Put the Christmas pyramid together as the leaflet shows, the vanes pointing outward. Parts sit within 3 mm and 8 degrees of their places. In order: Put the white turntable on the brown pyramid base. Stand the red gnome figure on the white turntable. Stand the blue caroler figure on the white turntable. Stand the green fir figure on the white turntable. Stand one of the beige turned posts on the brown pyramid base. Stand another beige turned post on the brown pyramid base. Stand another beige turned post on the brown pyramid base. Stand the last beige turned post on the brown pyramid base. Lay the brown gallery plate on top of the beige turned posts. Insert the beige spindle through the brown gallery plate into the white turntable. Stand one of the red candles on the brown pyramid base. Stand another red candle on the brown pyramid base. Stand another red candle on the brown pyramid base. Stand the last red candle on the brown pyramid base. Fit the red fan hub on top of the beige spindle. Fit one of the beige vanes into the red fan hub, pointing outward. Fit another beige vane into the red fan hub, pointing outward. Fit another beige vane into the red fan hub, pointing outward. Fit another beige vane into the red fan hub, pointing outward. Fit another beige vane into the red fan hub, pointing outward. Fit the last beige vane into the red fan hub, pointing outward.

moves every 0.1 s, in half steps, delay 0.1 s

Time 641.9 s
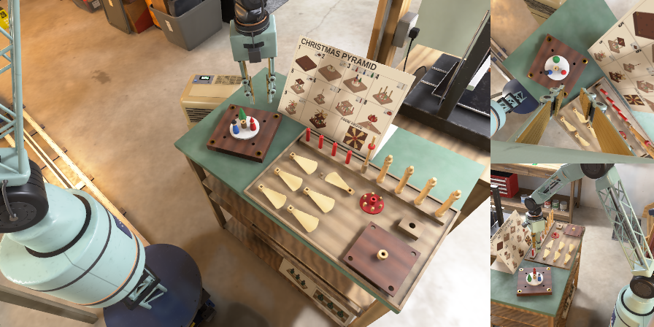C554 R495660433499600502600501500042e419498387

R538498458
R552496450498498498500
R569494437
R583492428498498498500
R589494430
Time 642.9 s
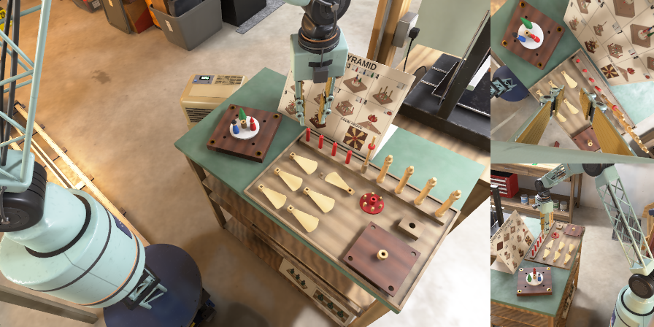C554 R532657404499600501600501503042e439508373

R584494460
R565496471498498496500
R553498478
R553498480
R567500475500498496500
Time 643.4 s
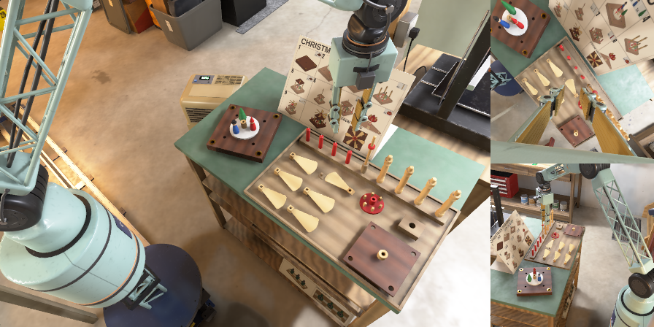C554 R552655394498600500600502504042e451517369

R585508466
R598514459
R598532461
R587552466500498496500
R561564475500498496500
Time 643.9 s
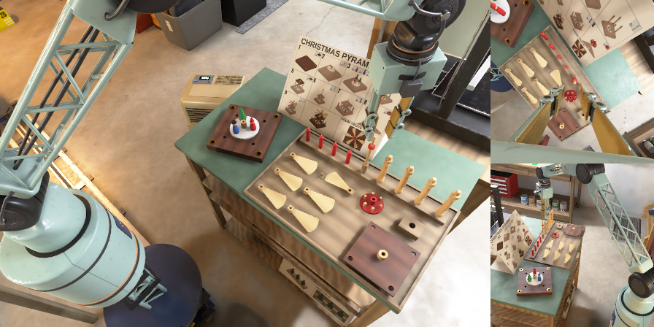C554 R574658385498600500600502505042e466533365

R535564486
R514550495
R504532500
R500512500
hold
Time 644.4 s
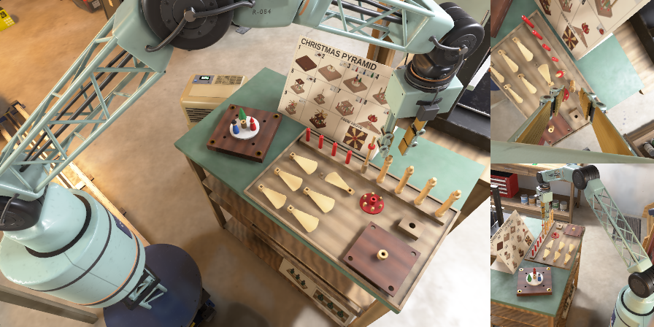C554 R583672381499600500600501506042e475544364

R500500500
hold
hold
hold
R500508500
R500520500
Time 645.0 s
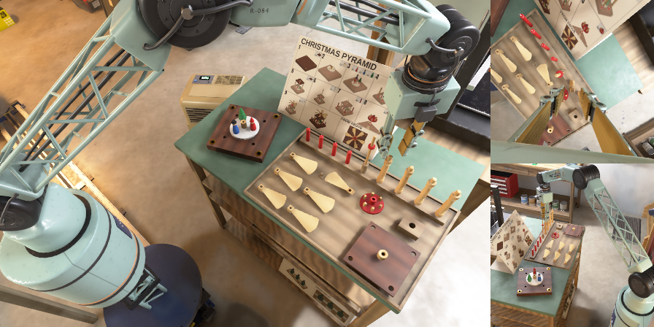C554 R583672381500600500600500506042e475544364

R500538500
R500550500
R500550500
R500540500
R500524500
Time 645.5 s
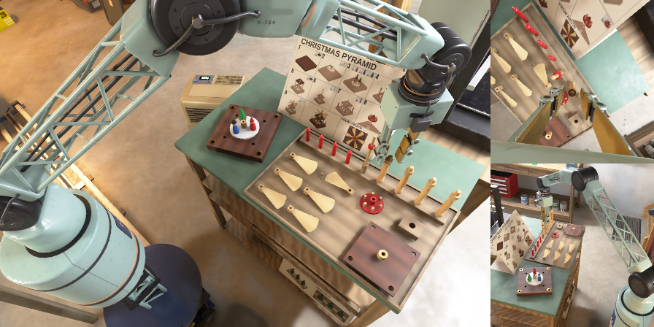C554 R583682381499600500600501506042e477548364

R500518500
hold
hold
hold
R500500500500500500467
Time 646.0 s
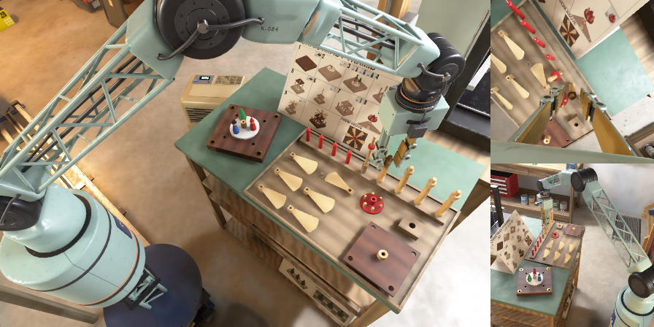C554 R583686381500600500600500506042e478549364

hold
hold
hold
hold
hold
